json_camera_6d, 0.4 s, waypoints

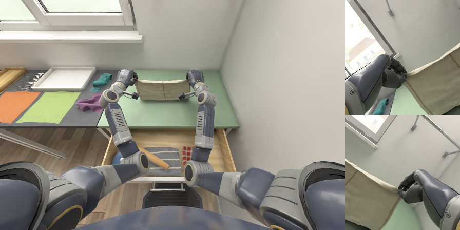R 95 -208 680, -12 -17 98, -12 -98 -18, 0, tips 15 45 122, 21 57 126, 4 56 125, -12 49 121, -28 53 109. L -219 -210 680, 13 -16 98, -12 98 18, 0, tips 16 -45 122, 22 -57 126, 4 -55 124, -12 -56 121, -27 -53 110. Base. Head 0 54. Camera 1426, 0 -58 -81
{"right": {"position": [0.095, -0.208, 0.680], "rotation": [-0.985, 0.136, -0.103, -0.116, -0.977, -0.181], "gripper": 0.000, "thumb": [0.015, 0.045, 0.122], "index": [0.021, 0.057, 0.126], "middle": [0.004, 0.056, 0.125], "ring": [-0.012, 0.049, 0.121], "little": [-0.028, 0.053, 0.109]}, "left": {"position": [-0.219, -0.210, 0.680], "rotation": [0.984, 0.138, -0.111, -0.117, 0.977, 0.180], "gripper": 0.000, "thumb": [0.016, -0.045, 0.122], "index": [0.022, -0.057, 0.126], "middle": [0.004, -0.055, 0.124], "ring": [-0.012, -0.056, 0.121], "little": [-0.027, -0.053, 0.110]}, "base": [0.000, 0.000, 0.000], "head": [0.000, 0.948]}

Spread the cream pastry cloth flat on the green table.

{"right": {"position": [0.095, -0.171, 0.686], "rotation": [-0.985, 0.138, -0.099, -0.122, -0.981, -0.148], "gripper": 0.000, "thumb": [0.017, 0.056, 0.117], "index": [0.020, 0.045, 0.122], "middle": [0.004, 0.053, 0.124], "ring": [-0.012, 0.049, 0.121], "little": [-0.028, 0.053, 0.109]}, "left": {"position": [-0.219, -0.172, 0.685], "rotation": [0.983, 0.146, -0.112, -0.128, 0.980, 0.149], "gripper": 0.000, "thumb": [0.017, -0.055, 0.117], "index": [0.021, -0.047, 0.122], "middle": [0.004, -0.053, 0.123], "ring": [-0.012, -0.056, 0.121], "little": [-0.027, -0.053, 0.110]}, "base": [0.000, 0.000, 0.000], "head": [0.000, 0.948]}
